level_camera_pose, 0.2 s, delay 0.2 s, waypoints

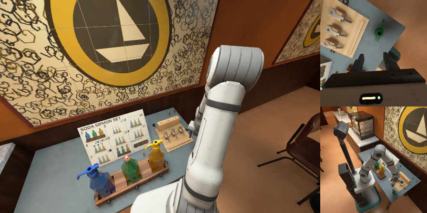R 227 654 448, 0 100 0, 85 0 -52, 54. Base. Camera 1578, 0 65 76, 100 0 0
R557663362500600500585500448054 B500500500

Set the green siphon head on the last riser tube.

R569680368501600501554500416054
